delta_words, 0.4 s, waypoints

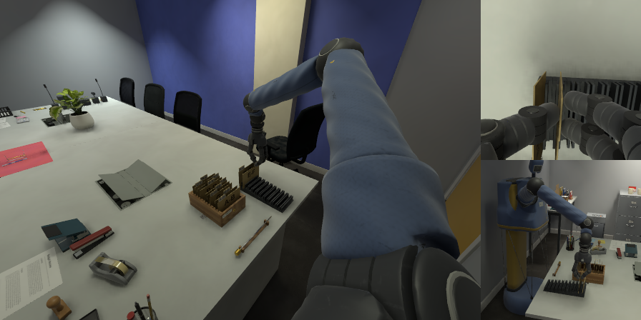R 92 583 949, 3 100 -3, 76 -4 -65, 1, tips 0 -12 177, 15 12 178, -15 10 179. Base. Head -44 31. Camera 1489, 0 52 86, 100 0 0

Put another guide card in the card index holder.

R right 1 up 1 near 1 close 1t500518492i500487495m500485494 B500500500 E500500
